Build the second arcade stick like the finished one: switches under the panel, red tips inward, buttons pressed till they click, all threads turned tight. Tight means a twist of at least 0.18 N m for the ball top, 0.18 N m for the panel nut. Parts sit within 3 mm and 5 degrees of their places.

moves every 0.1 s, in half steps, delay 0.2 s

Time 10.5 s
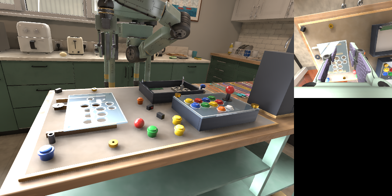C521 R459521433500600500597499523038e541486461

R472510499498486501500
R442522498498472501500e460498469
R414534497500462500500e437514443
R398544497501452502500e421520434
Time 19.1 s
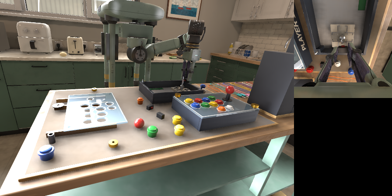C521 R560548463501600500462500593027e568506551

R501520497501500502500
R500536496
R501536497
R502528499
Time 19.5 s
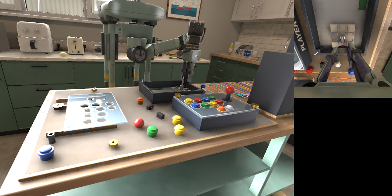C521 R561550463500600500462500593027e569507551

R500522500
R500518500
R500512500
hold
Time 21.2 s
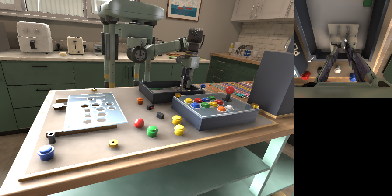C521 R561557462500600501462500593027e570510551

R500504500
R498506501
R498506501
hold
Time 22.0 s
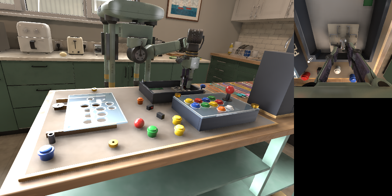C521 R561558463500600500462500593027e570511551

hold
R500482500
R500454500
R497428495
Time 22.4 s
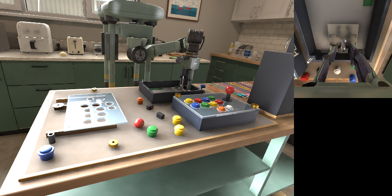C521 R561558463499600500462499593038e570511551

R493414488500498500500
R480428463500494500500
R462458427500490500500
R449488403500488500500
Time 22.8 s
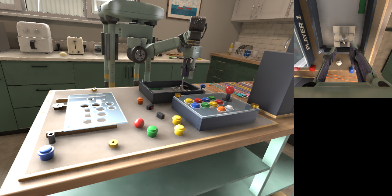C521 R559540459500600500460500592038e569501546

R444506394500486500500e503462393
R444514394500484500500
R444516394500484500500
R445518391497486499500e500516379
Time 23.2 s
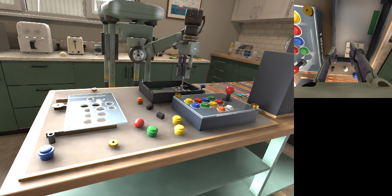C521 R549540440500600501452499588038e570495529

R443518392497486499500e496524379
R444520394498484501500e481512385
R444522394498484501500
R446532397497486499500
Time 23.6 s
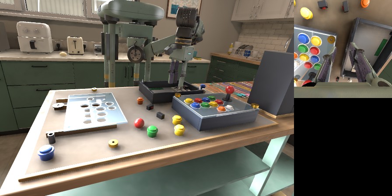C521 R535543413499600501442499581038e567495496

R450544400499486498500
R456550410499488498500
R463544429497490499500
R477530453497492499500
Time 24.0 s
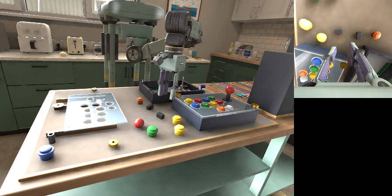C521 R525550394500600501434499575038e561497479

hold
R500504496
hold
hold
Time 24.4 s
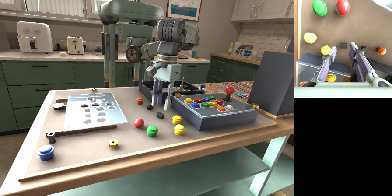C521 R521555386500600501431500572038e556500469

R501526502498502501500
R502548504
R501546502
R500532500
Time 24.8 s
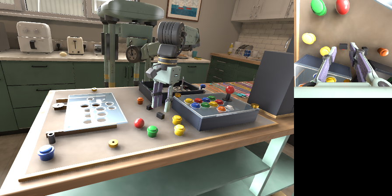C521 R521559386500600500432500573038e557501469

R498518501
hold
R500500500
hold
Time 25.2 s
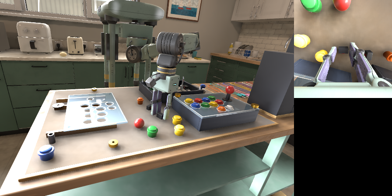C521 R521565386500600500432500573038e558504469

R500500500500500500479
hold
hold
hold
hold
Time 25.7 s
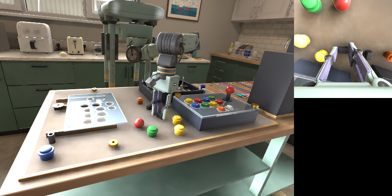C521 R521565386500600500432500573028e558504469

hold
hold
hold
R500496500
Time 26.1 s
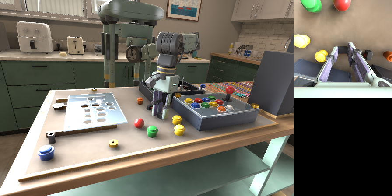C521 R521565386500600500432500573027e558504469

R500478500
R503458505502498499500
R516448530502486499500
R532446555500472500500
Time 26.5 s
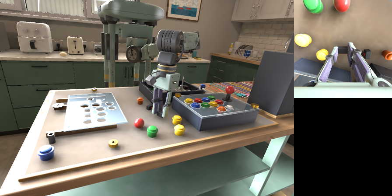C521 R521562386500600500432500573027e558504469

R540442574500464500500e535482572
R544442581503458501500e535490577
R548458588503454501500e532484587
R553472597502450499500
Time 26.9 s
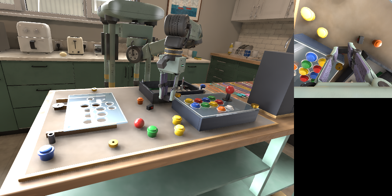C521 R528550399500600499418501557027e562498480

R554492598501450502500
R555506600503448501500e521498609
R556512602503448501500e524524606
R555512600503448501500e517528607
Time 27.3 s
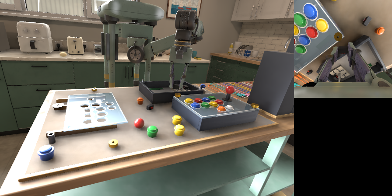C521 R539545420500600499402500522027e568494502

R555512600501448502500e504516612
R555512600502448499500
R546510584502456499500
R535510563503466501500
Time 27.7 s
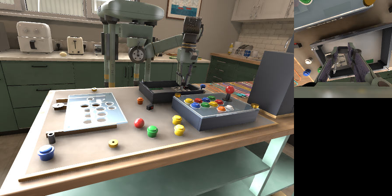C521 R551548442500600499401500483027e572498527

R518506533503482501500
hold
hold
R500500500
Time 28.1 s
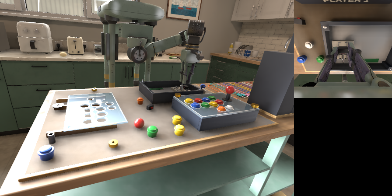C521 R557549454500600500407500463027e569499542

R501502502
R501520502497500499500
R500536500
R500538500
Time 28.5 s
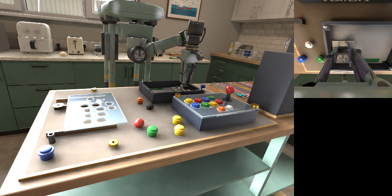C521 R557551454500600500407500463027e569499543

R502530499
R500522500
R500518500
hold
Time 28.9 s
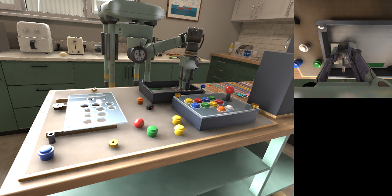C521 R557557454500600500407500463027e570502543

hold
R499508503
R497504504
hold
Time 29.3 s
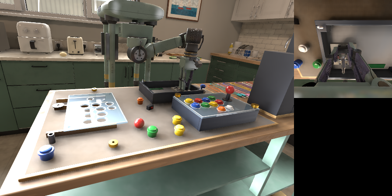C521 R557558454501600500407501463027e570502543

R497502499
R498502496
R500502496
R504500498
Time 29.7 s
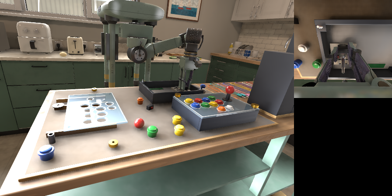C521 R557558454500600500407500463027e570502543

R504500500
R504500500
R504500503
hold
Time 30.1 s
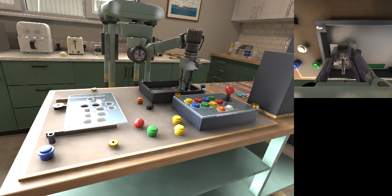C521 R557558454500600500407500463027e570502543

R502500504
R501504502
R500508500
hold
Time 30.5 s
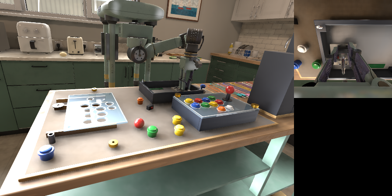C521 R557558454500600499407500463027e570503544

hold
R502502499500500500511
hold
R500500500
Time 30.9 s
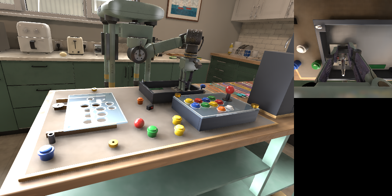C521 R557559454500600499407500463027e570503543

hold
R500494500
R500470500
R503440501
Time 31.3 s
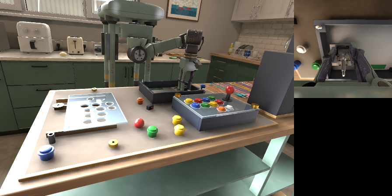C521 R557559454500600499407500463038e570503543

R512424500
R529428498500502500500
R560458492500506500500
R587494489500508500500
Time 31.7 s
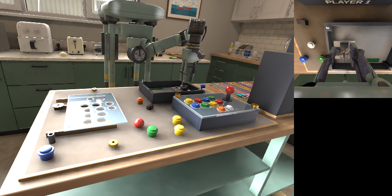C521 R559546454500600499407500463038e568498543

R602520490500508500500
R604532491502508499500
R599542489502508499500
R594550489499508498500
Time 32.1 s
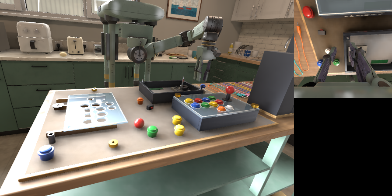C521 R578545452499600499405499469038e570500541

R580546493499506498500
R561536494499506498500
R534522495
R511508499
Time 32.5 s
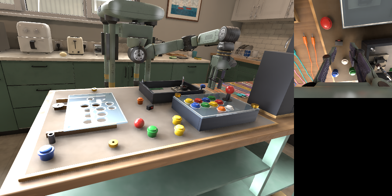C521 R597554450499600500404499474038e573507536

hold
hold
R500524500501504497500
R498546501501508497500
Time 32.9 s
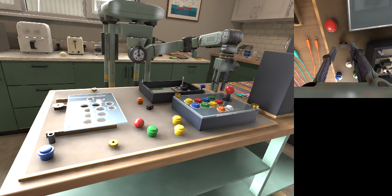C521 R599556450500600499403499475038e574508535

R498546501502508499500
R498532501
R498516501
hold
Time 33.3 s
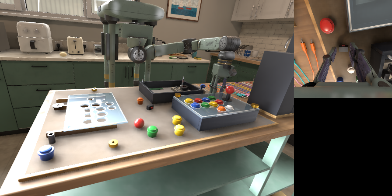C521 R599564450501600500402501480038e574512536

hold
R500500500500500500479
hold
hold
hold
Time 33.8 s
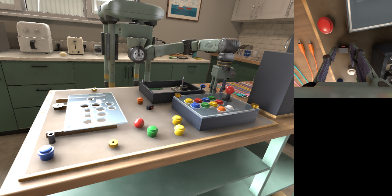C521 R599565450501600500402501479037e574512536

hold
hold
hold
hold
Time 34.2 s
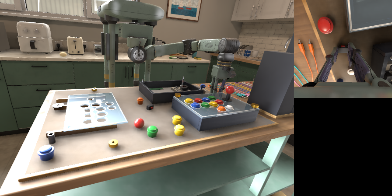C521 R599565450501600500402501479027e574512536

R500496500
R500480500
R497460504499498503500
R479452528499496503500
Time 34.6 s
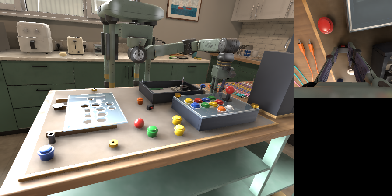C521 R599565450501600500402501479027e574512536

R459454554500494500500
R441454571500492500500
R427452574501490502500
R415452560501490502500
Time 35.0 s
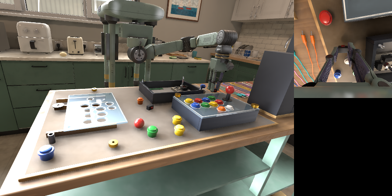C521 R595555456501600500403500477027e572508542

R405452543501490502500
R395452521501490502500
R395458500502490504500
R400484488502492504500
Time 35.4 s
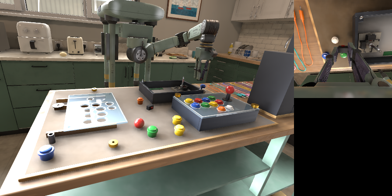C521 R574543469501600499405501468027e563499558

R408512482501492502500
R441542484
R476556493
R495540498499500503500
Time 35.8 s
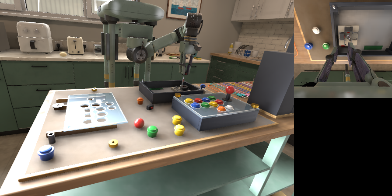C521 R555541467501600500407501463027e562494556

R497514499
R500502500
hold
hold
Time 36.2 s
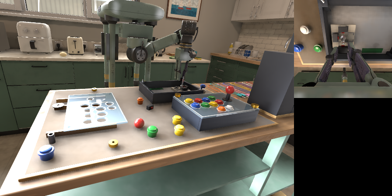C521 R552549466500600500407500462027e563497556

hold
R498518501
R498536501500498500500
R500538500
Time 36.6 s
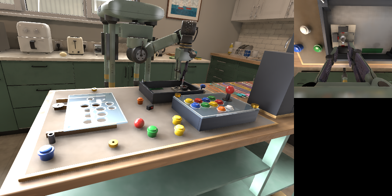C521 R552549466500600500407500462027e563497556

R500528500
R500522500
R500518500
R500510500
